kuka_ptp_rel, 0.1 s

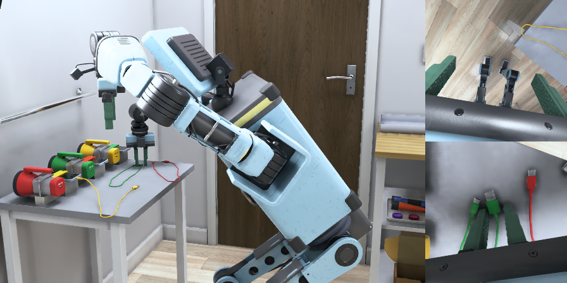R joints 140 90 -105 107 -91 89 -78, 426 -522 14, 0 -1 -100, -100 -9 0, 23. L joints 163 23 -88 82 -58 109 -114, 491 106 322, 0 0 -100, 0 -100 0, 110. Torso joints 242. Base. Camera 381 1585 621, -11 -96 -24, -99 12 -1

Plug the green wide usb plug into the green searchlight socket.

R: PTP_REL {A1 -0.13, A2 0.15, A3 0.13, A4 -0.74, A5 0.00, A6 0.00, A7 -0.88}
L: PTP_REL {A1 0.00, A2 -0.05, A3 -0.01, A4 -0.05, A5 -0.01, A6 0.00, A7 -0.01}
